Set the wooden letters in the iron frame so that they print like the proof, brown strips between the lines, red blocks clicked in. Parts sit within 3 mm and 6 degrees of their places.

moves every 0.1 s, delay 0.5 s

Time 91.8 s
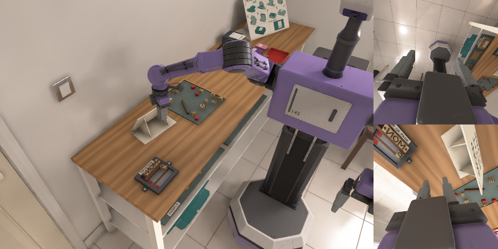C545 R470708478500600500462500592031e537615442 L593643321500600500417500556094e655603375

R498522580501526500500
R498530578501526500500e464525551
R498537575501526500500e466531552
R498543572501526501500e470535554
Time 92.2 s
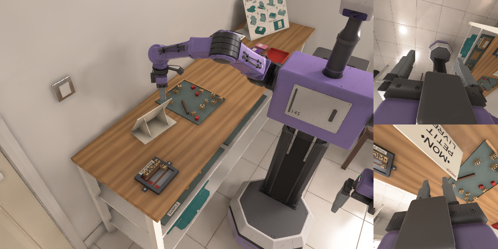C545 R469703505500600499491501600031e528613453 L593643321500600500417500556094e655603375

R498547569501526501500e474539556
R498552566501526501500e479544557
R498555561501525501500
R498559553501523501500
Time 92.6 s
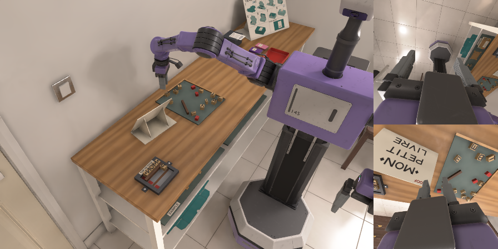C545 R469710531501600499522501598031e516618469 L592644321500600500417500556094e655603375

R498559543501519501500
R498546529501513501500
R498528517501508501500
R498512507
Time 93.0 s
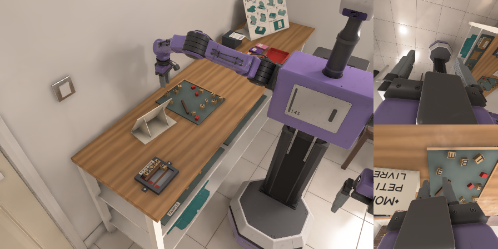C545 R468726554501600499550500587031e506630488 L592644321500600500417500556094e655603375

R499504502
hold
hold
hold
